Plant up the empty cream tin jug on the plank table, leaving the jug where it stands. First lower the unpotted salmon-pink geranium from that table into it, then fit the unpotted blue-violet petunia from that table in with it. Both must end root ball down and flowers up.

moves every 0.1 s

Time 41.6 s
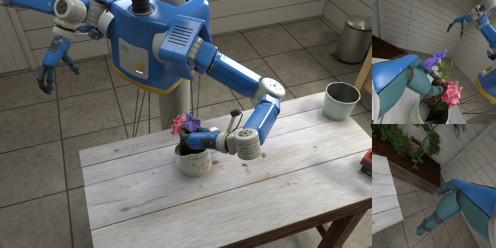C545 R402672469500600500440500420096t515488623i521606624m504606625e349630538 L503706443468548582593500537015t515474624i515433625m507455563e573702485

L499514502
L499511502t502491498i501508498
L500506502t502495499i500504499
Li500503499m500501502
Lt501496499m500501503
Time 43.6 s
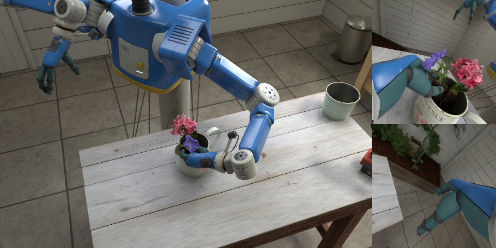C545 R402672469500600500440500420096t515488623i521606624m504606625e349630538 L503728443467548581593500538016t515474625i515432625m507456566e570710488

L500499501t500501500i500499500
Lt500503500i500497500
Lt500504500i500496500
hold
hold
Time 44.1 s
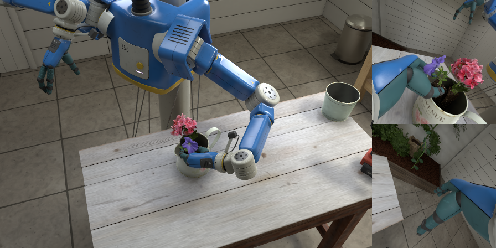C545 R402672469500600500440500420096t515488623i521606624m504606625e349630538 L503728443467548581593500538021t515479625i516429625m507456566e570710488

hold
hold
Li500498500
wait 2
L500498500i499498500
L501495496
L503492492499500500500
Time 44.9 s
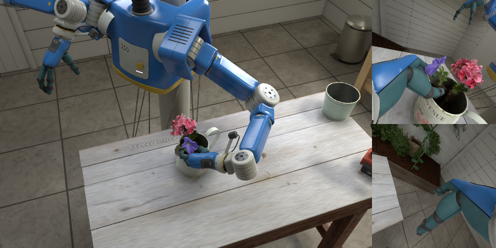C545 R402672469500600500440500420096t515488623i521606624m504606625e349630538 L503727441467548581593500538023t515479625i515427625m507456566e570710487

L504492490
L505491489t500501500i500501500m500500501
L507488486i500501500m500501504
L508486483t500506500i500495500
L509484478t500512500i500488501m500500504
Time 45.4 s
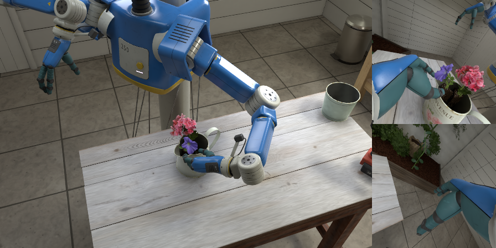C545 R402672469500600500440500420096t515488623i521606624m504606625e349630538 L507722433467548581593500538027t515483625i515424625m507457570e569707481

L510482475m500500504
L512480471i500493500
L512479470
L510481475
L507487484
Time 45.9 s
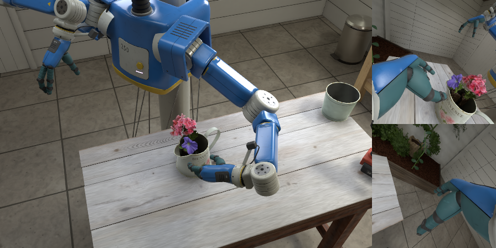C545 R402672469500600500440500420096t515488623i521606624m504606625e349630538 L513713418467548581593500538041t515491625i515415625m507457574e564701467

L504492493e497493491
Le500495496
hold
Lm500500501
hold
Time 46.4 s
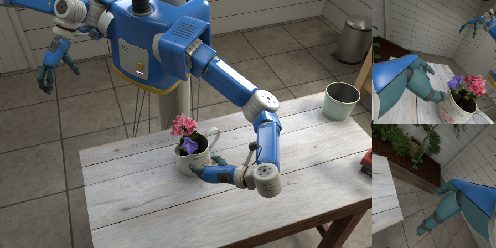C545 R402672469500600500440500420096t515488623i521606624m504606625e349630538 L513712417467548581593500538041t515492625i515415625m507457574e564699465

hold
hold
hold
hold
hold
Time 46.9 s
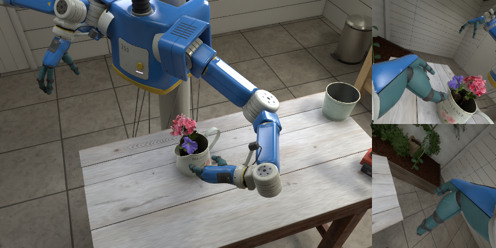C545 R402672469500600500439500420096t515488623i521606624m504606625e349630538 L513712417467548581593500538041t515492625i515415625m507457574e564699465

done
